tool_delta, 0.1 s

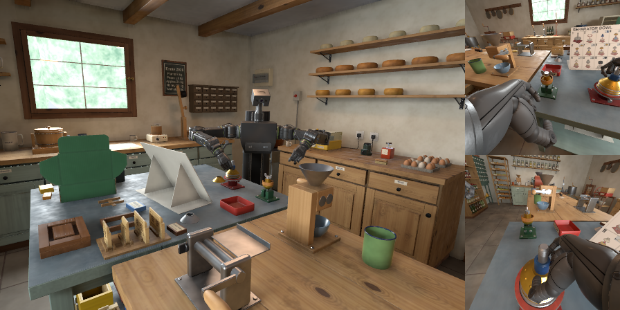R 12 389 1491, 58 81 9, 16 0 -99, 26, tips 13 13 91, 13 65 92, 5 37 58, -9 34 52, -19 34 47. L 321 328 1463, -56 81 18, 30 0 95, 25, tips 13 -13 90, 14 -66 91, 5 -37 62, -8 -34 55, -18 -33 50. Base. Camera 491, 0 20 98, 100 -2 0

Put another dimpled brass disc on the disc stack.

R503500496500500500499t500500499i500501500m500500504r500500502l500500500 L500500500500500500500t500500500m500500499r500500500l500500500 B500500500
